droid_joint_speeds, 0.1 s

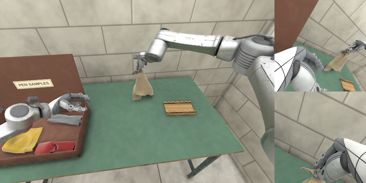R joints 83 50 -77 82 -122 50 -113, 770 -98 1095, 17 20 -97, 99 -1 17, 0, tips 17 41 135, 26 53 136, 6 52 136, -11 47 60. L joints 20 71 -42 108 -50 18 -163, 547 193 1061, -6 -94 -34, -99 0 17, 49, tips 13 -18 134, 26 -83 135, 7 -84 135, -11 -43 71. Torso joints 806. Base. Camera 135 -9 1511, 72 -9 -69, -12 -99 0

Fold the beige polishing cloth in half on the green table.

[0.15, 0.13, 0.12, 0.33, 0.09, 0.18, 0.18, 1.00, 0.000, 0.000, 0.000, 0.000, 0.000, 0.000, 0.000, 0.000, 0.000, 0.000, 0.000, 0.000, 0.00, 0.00, 0.00, 0.00, 0.00, 0.00, 0.00, 0.53, 0.000, 0.000, 0.000, 0.000, 0.000, 0.000, 0.000, 0.000, 0.000, 0.000, 0.000, 0.000, 0.000, 0.000, 0.000, 0.00]
